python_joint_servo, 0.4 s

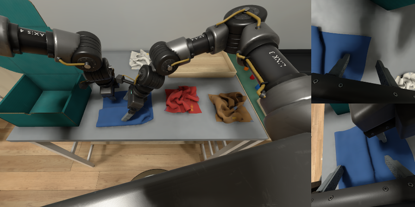R joints 93 18 -106 113 -40 -9 100, 457 36 30, 7 57 -82, 99 -17 -3, 104. L joints 107 8 -122 102 -58 -9 82, 569 83 28, 34 -2 -94, 93 -16 34, 66. Torso joints 630. Base. Head -14 55. Camera 119 -18 515, 56 -14 -82, -24 -97 0
right.servo_j([1.628, 0.319, -1.857, 1.977, -0.698, -0.157, 1.754])
right.gripper.move(0.104)
left.servo_j([1.873, 0.146, -2.122, 1.776, -1.007, -0.151, 1.440])
left.gripper.move(0.066)
torso.move(0.630)
base.move(0.000, 0.000, 0.000)
head.move(-0.244, 0.961)

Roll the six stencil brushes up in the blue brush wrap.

right.servo_j([1.636, 0.307, -1.858, 1.988, -0.718, -0.186, 1.764])
left.servo_j([1.871, 0.146, -2.123, 1.776, -1.006, -0.154, 1.440])
